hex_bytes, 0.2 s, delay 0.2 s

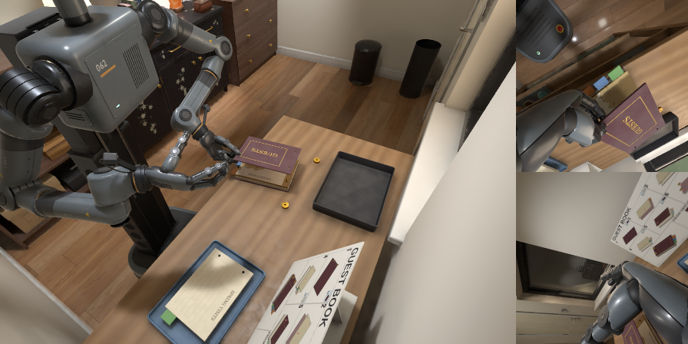R -147 449 484, 65 -21 73, 74 38 -55, 96, tips 17 -13 122, 29 106 123, 6 107 125, -18 107 121. L -106 698 743, 93 7 -36, 7 -100 -1, 0, tips 17 -51 119, 25 -66 124, 6 -65 122, -14 -42 56. Camera 812, -4 73 68, 100 5 0

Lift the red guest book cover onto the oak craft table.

80080080080080080000080080080080080080080080080080080080091B7D975E71484A96AFFF800800800800800800800800800800800800
